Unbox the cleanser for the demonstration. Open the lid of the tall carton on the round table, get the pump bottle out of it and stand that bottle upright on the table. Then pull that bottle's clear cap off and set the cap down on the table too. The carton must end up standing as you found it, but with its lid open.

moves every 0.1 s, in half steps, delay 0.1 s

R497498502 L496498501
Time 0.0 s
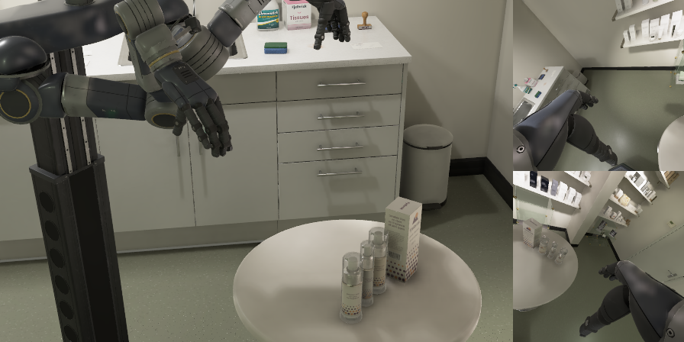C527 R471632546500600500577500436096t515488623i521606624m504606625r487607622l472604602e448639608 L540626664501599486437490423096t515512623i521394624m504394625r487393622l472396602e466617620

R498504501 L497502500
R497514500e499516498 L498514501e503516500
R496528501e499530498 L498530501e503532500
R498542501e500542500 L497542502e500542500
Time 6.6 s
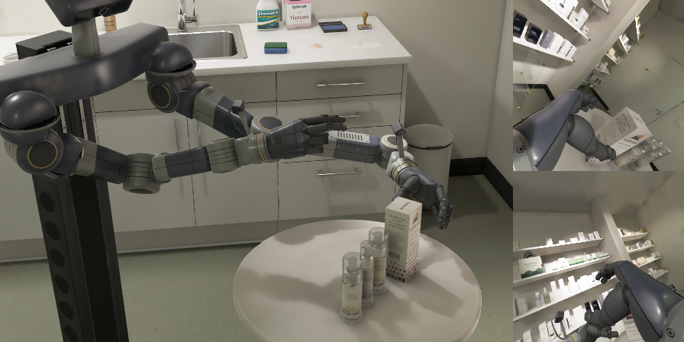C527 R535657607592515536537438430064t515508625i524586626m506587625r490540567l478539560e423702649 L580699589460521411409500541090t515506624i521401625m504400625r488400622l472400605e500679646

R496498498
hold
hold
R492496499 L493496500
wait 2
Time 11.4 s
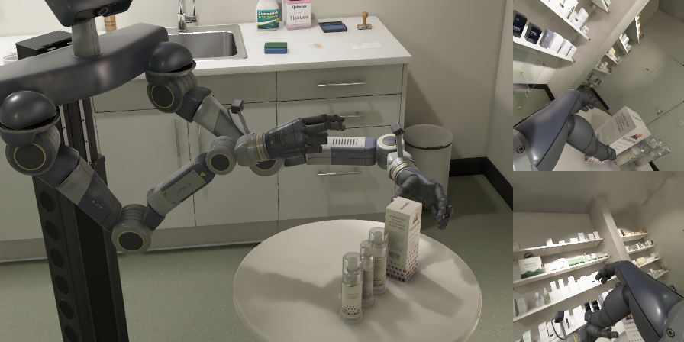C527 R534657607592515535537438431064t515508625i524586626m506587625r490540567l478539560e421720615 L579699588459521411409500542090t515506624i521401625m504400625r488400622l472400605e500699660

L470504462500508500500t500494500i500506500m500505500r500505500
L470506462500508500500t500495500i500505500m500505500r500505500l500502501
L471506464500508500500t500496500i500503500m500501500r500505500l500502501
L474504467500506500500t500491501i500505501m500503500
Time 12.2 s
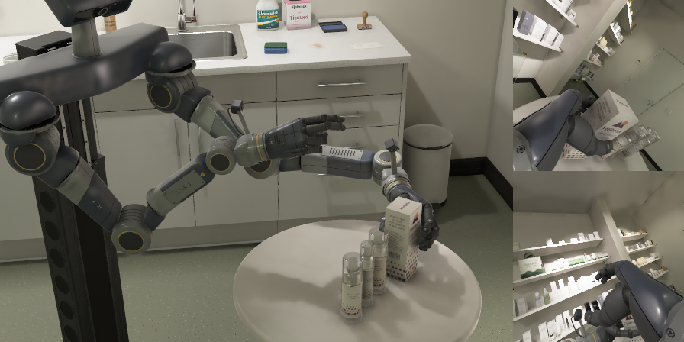C527 R534657606592515535537438430064t515508625i524586626m506587625r490540567l478539560e421720615 L569702574451521415414500550068t515494625i521412625m504410625r488410622l472409608e498697655

Lt500496500i500504500m500504500r500504500l500504501
Li500504500m500505500r500505500l500505501
Lt500496500i500504500m500505500r500505500l500505500
Lt500496500i500504500m500505500r500505500l500504500
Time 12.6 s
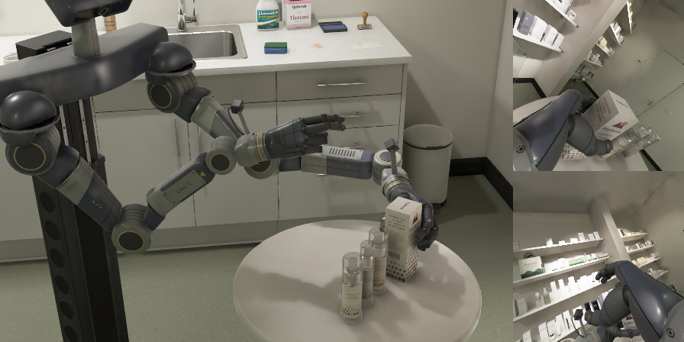C527 R534657606592515535537438430064t515508625i524586626m506587625r490540567l478539560e421720615 L569702574451521415414500550063t515492625i521415626m504414625r488414621l473413609e498697655

Lt500496500i500504500m500505500r500505500l500504500
Lt500496500i500504500m500505500r500505500l500505500
Lt500496500i500505500m500505500r500505500l500504500
Lt500501500i500505500m500505500r500505500l500499500
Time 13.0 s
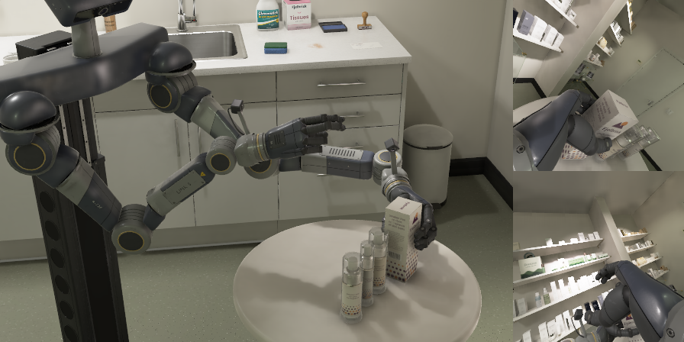C527 R534657606592515535537438430064t515508625i524586626m506587625r490540567l478539560e421720615 L569702574451521415414500550054t515488625i521420626m504420625r488420622l473419609e498697655

Li500505500m500501500r499500500
Lt500499500i500501500r499500500l500499500
Lt500492500i500502500m500501500
Lt500487499i500504499m500503499r501501500
L494494502t500485498i500506499m500504499r501502500
L489474505502500496500t501487498
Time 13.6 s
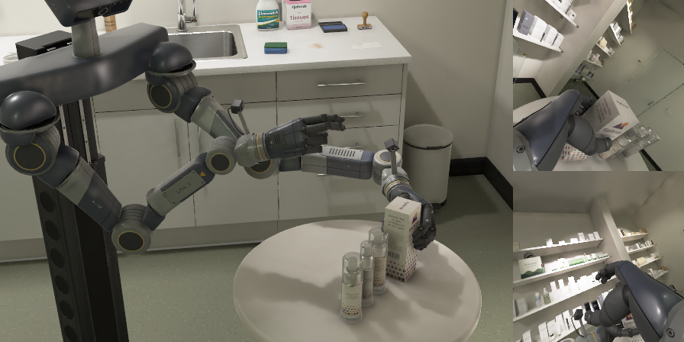C527 R534657606592515535537438430064t515508625i524586626m506587625r490540567l478539560e421720615 L569702574451521415414500550051t515488625i521423626m504422625r487421622l473418609e498697655

L485448513504496492500t501487498i500508499m500505499
L480426530507492485500
L475416543511490477500
L478430558513488473500r500503500
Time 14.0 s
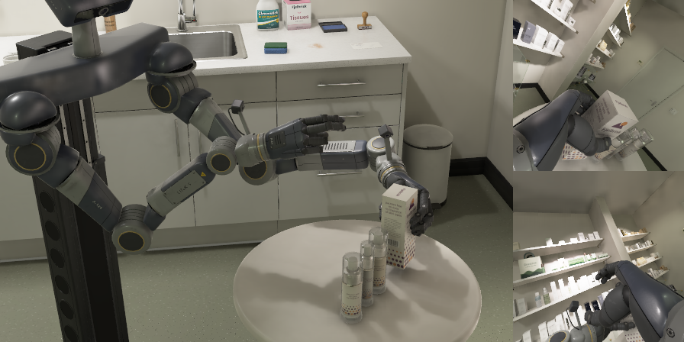C527 R534657606592515535537438430064t515508625i524586626m506587625r490540567l478539560e421720615 L567693578455526415412503547049t515487624i521423625m504422625r488421622l473418609e495702655

L485452571513486471500e490532527
L490466577515484469500
L488470575515486469500
L487470577515486469500
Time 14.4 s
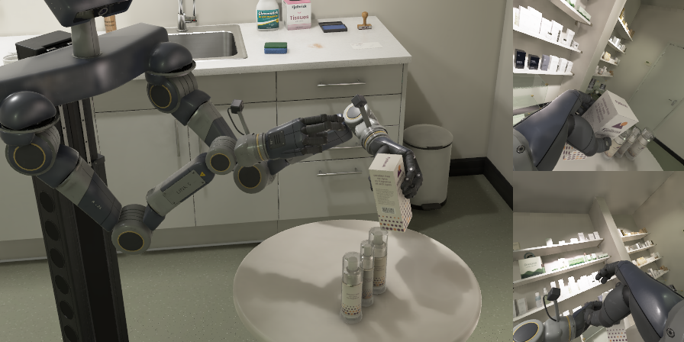C527 R534657606592515536537438431064t515508625i524586626m506587625r490540567l478539560e421720615 L565683592472544414409518539049t515487624i521424625m504423625r487422622l473418609e492709659

L486470575515486469500
L487470574515486469500
L487472574515486469500
L486472572516484468500
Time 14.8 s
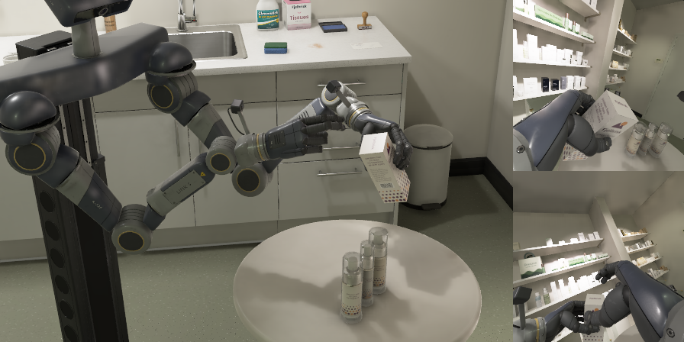C527 R534657606592515535537438430064t515508625i524586626m506587625r490540567l478539560e421720615 L563677609494557418412535531049t515487624i521424625m504423625r487422622l473418609e490714665

L483472565516484468500
L472464536516486471500
L462460503513488473500
L460464482511490477500
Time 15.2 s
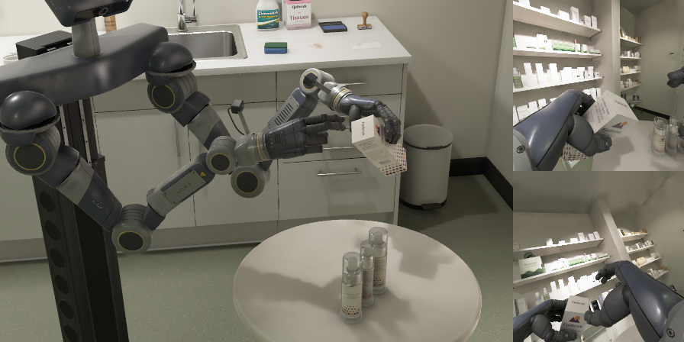C527 R534657607592515535537438431064t515508625i524586626m506587625r490540567l478539560e421720615 L561671623518566427418551526049t516487624i521424625m504423625r487422622l473418609e489717669

L467472479508492484500
L481482487504496492500
L492492496
hold
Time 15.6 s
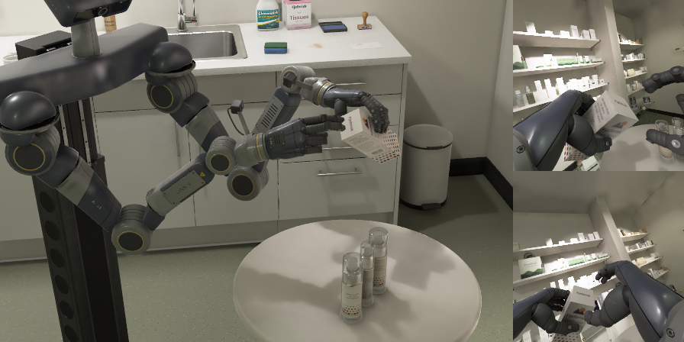C527 R534657606592515535536438430064t515508625i524586626m506587625r490540567l478539560e421720615 L555666619530567432423559525049t516487624i521424625m504423625r487422622l473418609e487717667

hold
R512496506496500501500
R528494511491500502500
R530492510491500502500
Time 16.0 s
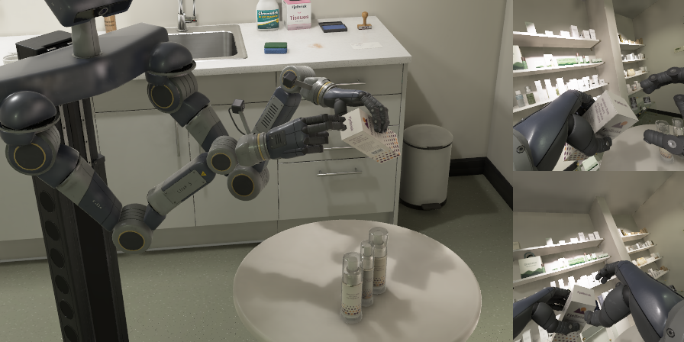C527 R535657607592515535537437431064t515508625i524586626m506587625r490540567l478539560e422720615 L555666619530567432423559525049t516487624i521424625m504423625r487422622l473418609e487717667

R524492505494500502500
R516488498
R511486495
R501486492
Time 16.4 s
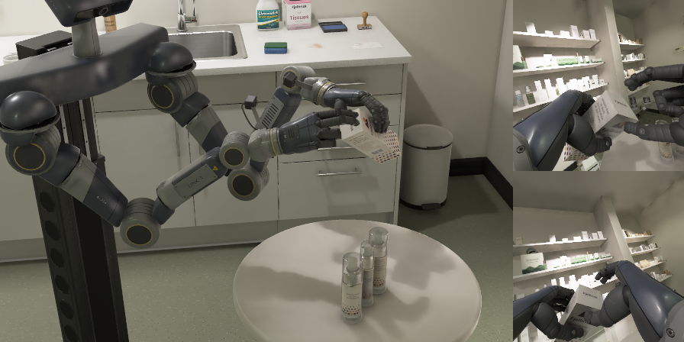C527 R542655608592518535538435434064t515508625i524586626m506587625r490540567l478539560e426716614 L555666619530567432423559525049t516487624i521424625m504423625r487422622l473418609e487717667

R494488492
R490488493 Lt499486499r500503499
R487488492
R486486491
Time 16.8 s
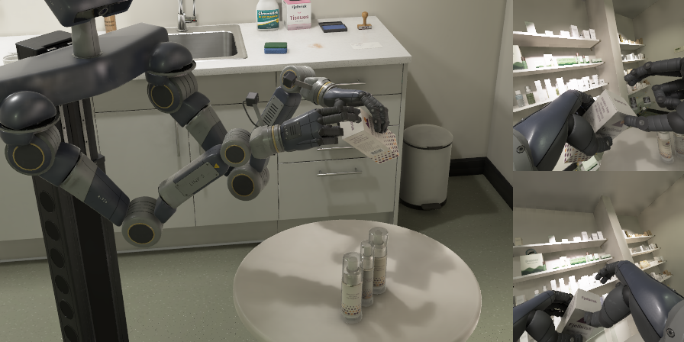C527 R542653607592518535538435434066t515506624i524586626m506587625r490540567l478539560e427715613 L555666619530567432423559525049t517487624i521423625m504423625r487423622l473418609e487717667

R486482488
R484476485t501502500 Lt497486498r500501500
R486472481t501503500
R491464474
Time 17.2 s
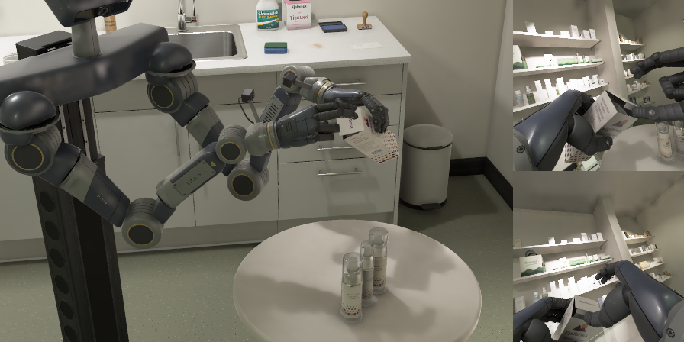C527 R539650604592518535538435434065t515506624i524586626m506587625r490540567l478539560e428714611 L555666619530567432423559525049t517487625i521423625m504423625r487423622l473418609e487717667

R500458473
R517460473
R529464476t500501500
R541472485
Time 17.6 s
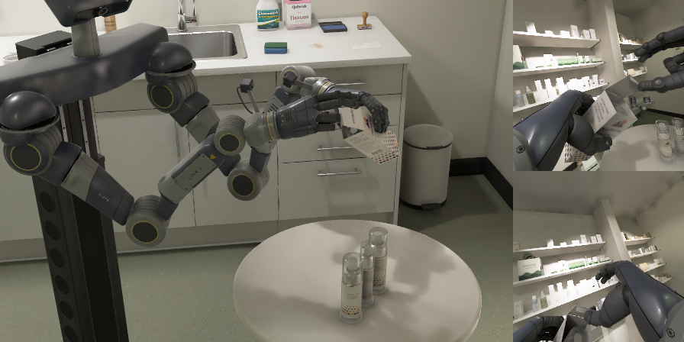C527 R541642598592518535538435434063t516509624i524586626m506587625r490540567l478539560e432709606 L555666619530567432423559524049t516487624i521423625m504423625r487423622l473418609e487717667

R547480493t499499500
R544490500
R534496502
R508498501504500505500t500499500 L496496501502500499500
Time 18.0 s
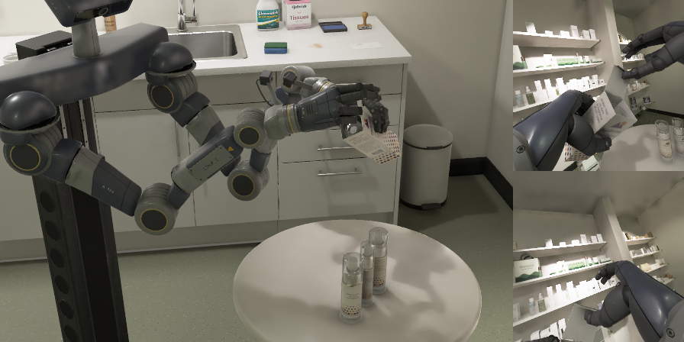C527 R551638596592518535538435434063t515508624i524586626m506587625r490540567l478539560e438700605 L555666619530567432423559525049t515487624i521424625m504423625r487423622l473418609e487717667

R480498497509500513500 L496496501502500496500
R462504496517498517500 L496492501507500492500
R455516496525498517500 L498490501512500489500
R458526501531496515500 L501486502517500483500
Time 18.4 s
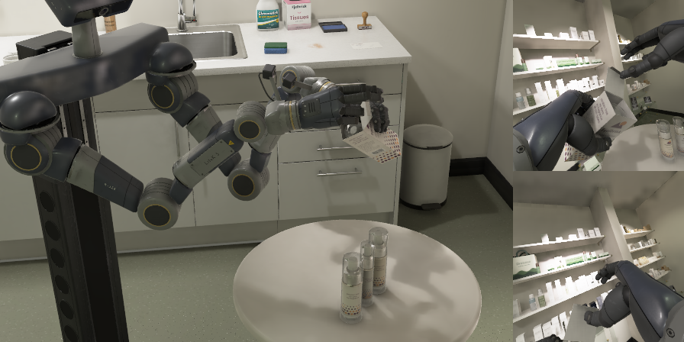C527 R550638596590523537543443430064t515508624i524586626m506587625r490540567l478539560e439699606 L555665619531568434425561526049t515487624i521424625m504423625r487423622l473418609e488717667

R465532503533494511500 L501484502519500479500
R470538507534492510500e483526507 L500482503521498477500
R473540510534490510500 L498482501521498477500
R478542514533488508500 L497482500521500477500
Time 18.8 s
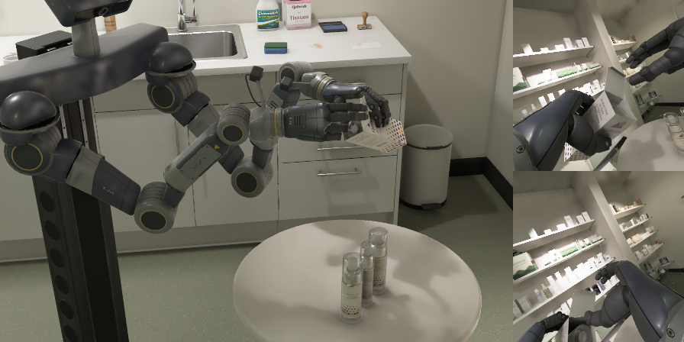C527 R542645597586521546551466421064t515508624i524586626m506587625r490540567l478539560e436704610 L557663620542571444434566535049t515487624i521424625m504423625r487423622l473418609e490715668

R484542519532486509500 L497484500519500479500
R489536525527486513500 L496488501515500484500
R492530526521486515500 L496490501512500489500
R493522520515488514500 L497492500507500492500
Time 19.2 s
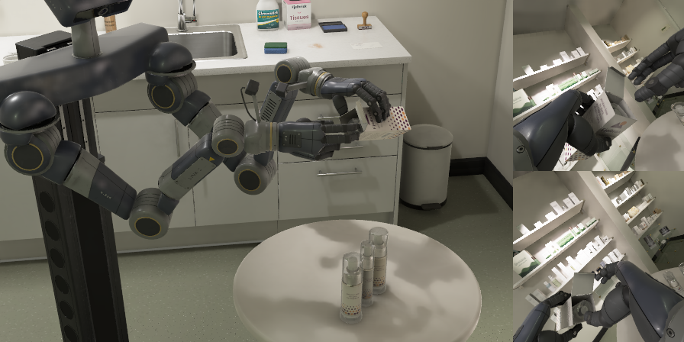C527 R539654602580515558560489421064t515508624i524586626m506587625r490540567l478539560e433709612 L557660621552572454444570544049t515487624i521424625m504423625r487423622l473418609e492714669

R494512512508492511500
R495502506
hold
hold
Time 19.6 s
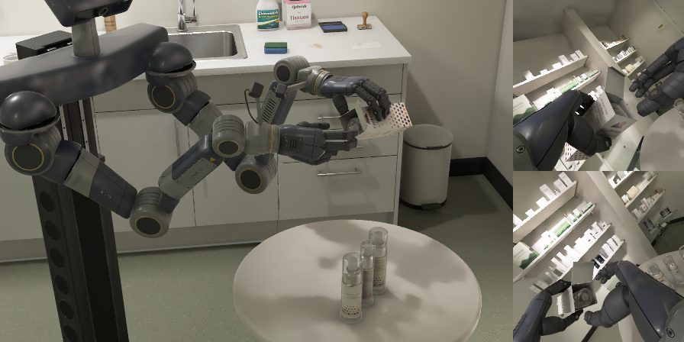C527 R538658605575517564565500424064t515508624i524586626m506587625r490540567l478539560e433708613 L557659621555571456446570546049t515487624i521424625m504423625r487423622l473418609e493713669

R497498500
L494496499502500499500
R497502500504500495500 L494494499505500494500
R497504500510500490500 L494490499509500488500
R500508503514500485500 L494486499514498482500
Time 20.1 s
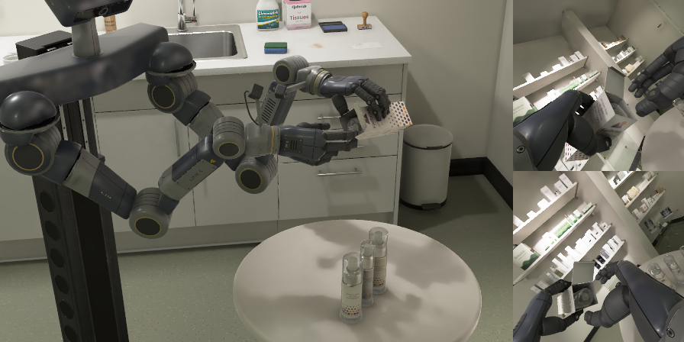C527 R538658605575514565565500424064t515508624i524586626m506587625r490540567l478539560e433709613 L557659621557571458448570548049t515487624i521424625m504423625r487423622l473418609e493713669

R502508506517500480500 L494482499518498477500
R504512509518502477500 L492480499521500475500
R506510508519502476500 L490480497521500475500
R504508509521500475500 L490482497523500473500
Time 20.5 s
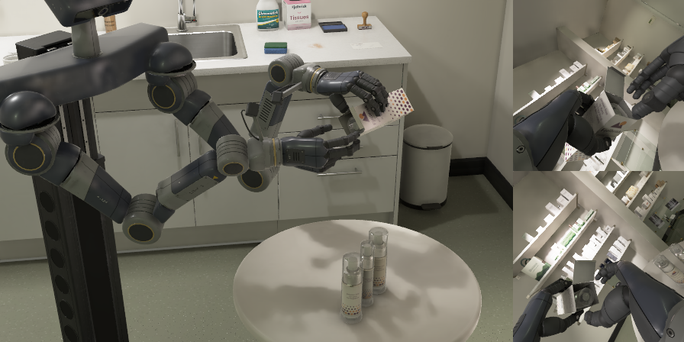C527 R540660607576495565565499424064t515508624i524586626m506587625r490540567l478539560e428714615 L557655621568566468459571558049t515487624i521424625m504423625r487423622l473418609e494712670

R502508506523500473500 L491482494523500473500
R501510504523500473500 L491482494521500472500
R501508502521500475500 L489484495521500475500
R500502503516500478500 L489486495517500480500
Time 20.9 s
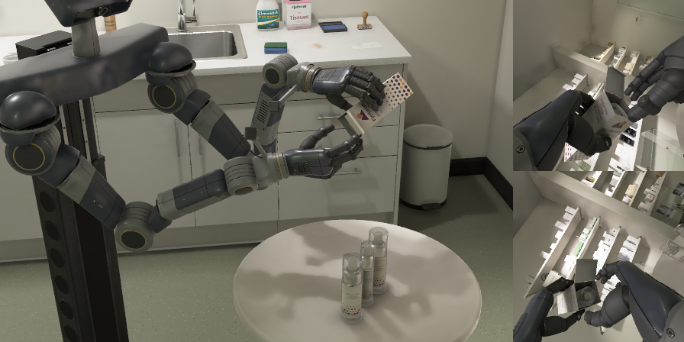C527 R541661608572469562565500424064t515508624i524586626m506587625r490540567l478539560e423718614 L556652620580555478473567569049t515487624i521424625m504423625r487423622l473418609e495712672

R498504501514500485500 L489488495511500485500
R497496502512500486500 L492492496511500487500
R498496504511498487500 L492492496511500487500
R500508500512500489500 L492490496511498487500
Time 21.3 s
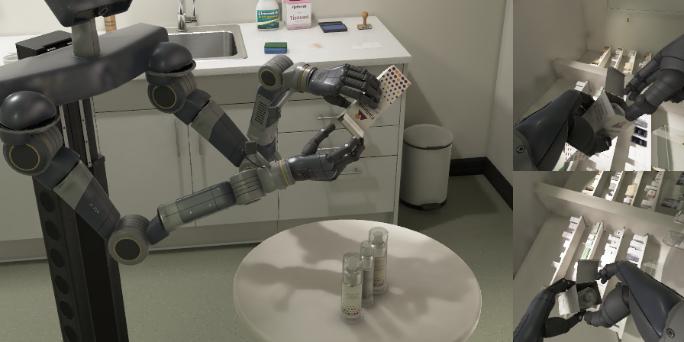C527 R542661608568455558565499424064t515508624i524586626m506587625r490540567l478539560e421720604 L556650619586548483480562576049t515487624i521424625m504423625r487423622l473418609e495711673

R500514500515500487500 L489490495513498483500
R498506507514498482500 L489490495514500482500
R496500508509498486500 L490492497512500486500
R498500507506498491500 L493494498507500492500
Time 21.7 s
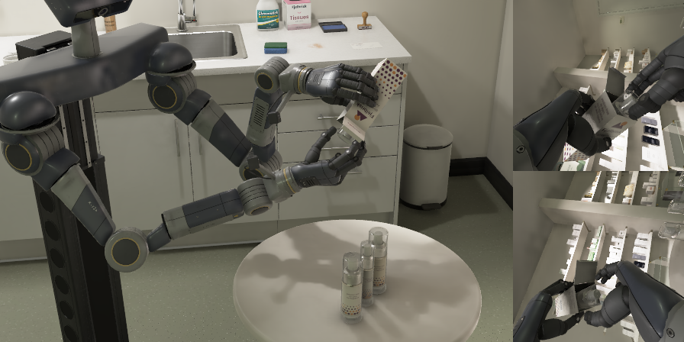C527 R542663608562442553565500424064t515508624i524586626m506587625r490540566l478539560e422716588 L554648618591539488486557581049t515488624i521424625m504423625r487423622l473418609e496712674

L494496499502500496500
hold
Rr500500499
hold
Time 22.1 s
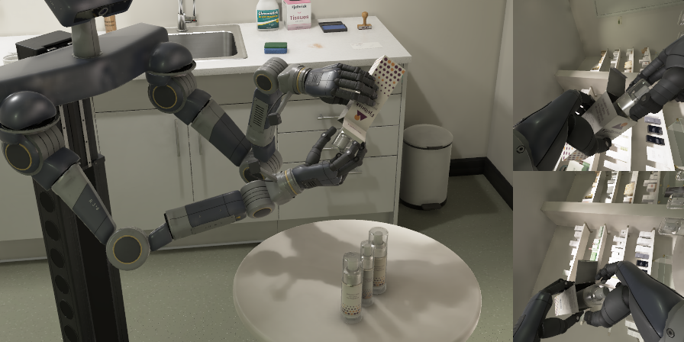C527 R542663608560440552565500424064t515508624i524586626m506587625r490540566l478539560e423715586 L554647618593536489488556582050t515488624i521424625m504423625r487422622l473418609e496712674

hold
hold
R495496504 Lt501486499m501504500r499502499
Rr500500501
hold
